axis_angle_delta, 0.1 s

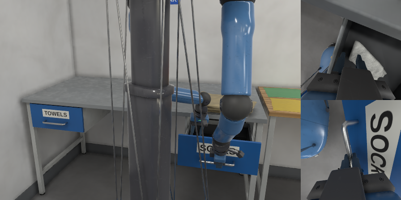R 263 -118 633, 46 21 -86, 78 37 51, 12. L 392 90 685, 8 20 -98, 58 -81 -12, 35. Base. Camera -849 -611 1319, 74 61 -30, 64 -77 0

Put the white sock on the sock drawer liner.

right position: -0.4 -0.2 -0.2; rotation: -0.15 0.86 -0.48 0.7; gripper: 0.0
left position: -0.5 0.1 4.3; rotation: -0.45 -0.60 -0.66 3.4; gripper: 3.9
base: 0.0 0.0 0.0
